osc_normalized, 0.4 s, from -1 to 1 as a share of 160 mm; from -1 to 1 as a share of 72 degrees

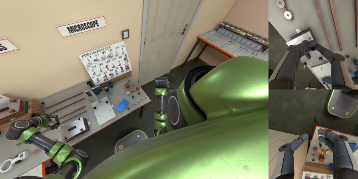R 327 -417 186, 0 0 -100, -37 93 0, 26, tips 0 -22 145, 12 21 147, -12 21 146. L 504 422 148, 1 0 -100, 87 -50 0, 3, tips 0 14 144, 12 -1 144, -12 -13 146. Base. Camera 90 -38 879, 46 -25 -85, -49 -87 0

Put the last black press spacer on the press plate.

[0.005, 0.008, 0.002, 0.000, 0.000, 0.000, 0.59, 0.000, 0.000, 0.000, 0.000, 0.000, 0.000, 0.000, 0.000, 0.000, 0.005, 0.008, -0.006, 0.000, 0.000, 0.000, 1.00, 0.000, 0.000, 0.000, 0.000, 0.000, 0.000, 0.000, 0.000, 0.000, -0.018, -0.063, 0.022]
